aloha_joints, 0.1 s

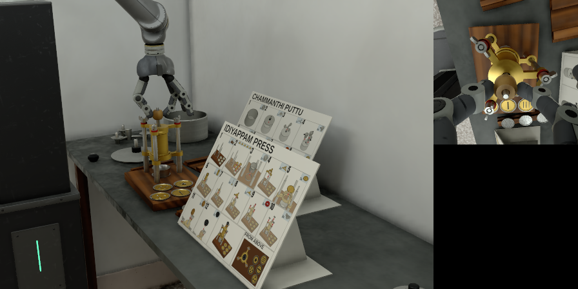R joints 36 29 -49 121 20 51 -22, 160 -442 1019, 3 -1 -100, -15 -99 0, 27, tips 0 -27 175, 30 95 176, 0 24 178, -30 94 176. Torso joints 843. Base. Camera -1524 175 1437, 86 -42 -29, -44 -90 -3
[0.636, 0.503, -0.849, 2.107, 0.353, 0.891, -0.377, 0.18, 0.000, -0.027, 0.175, 0.030, 0.095, 0.176, 0.000, 0.024, 0.178, -0.030, 0.094, 0.176, 0.843, 0.000, 0.000, 0.000]

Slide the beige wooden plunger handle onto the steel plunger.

[0.636, 0.503, -0.848, 2.107, 0.352, 0.891, -0.377, 0.21, 0.000, -0.030, 0.175, 0.030, 0.094, 0.177, 0.000, 0.027, 0.178, -0.030, 0.094, 0.176, 0.843, 0.000, 0.000, 0.000]
